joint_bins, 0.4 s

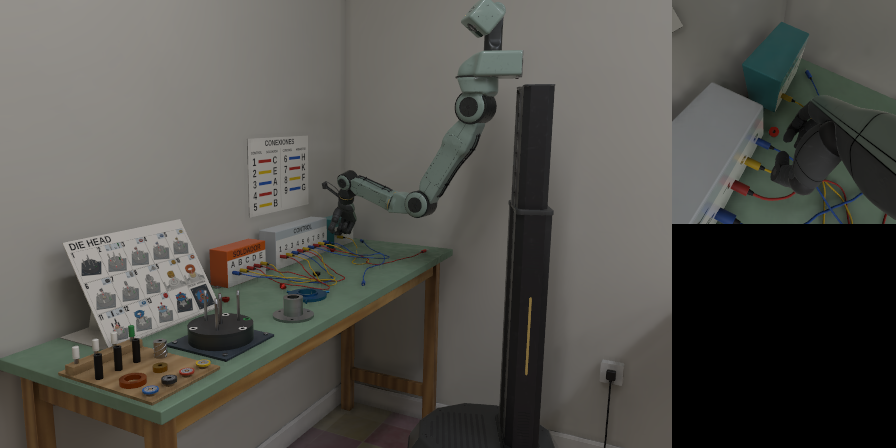R joints 26 24 83 -16 -91 89, 631 -308 84, 39 21 -90, -31 -89 -34, 9, tips 22 37 129, 24 77 131, 8 52 89, -13 49 79. Torso joints 758. Base. Camera 202 2208 586, 16 -97 -18, -99 -16 0

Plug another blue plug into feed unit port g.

115 103 165 130 123 103 30 128 126 128 128 130 128 128 128 128 128 128 128 128 128 128 128
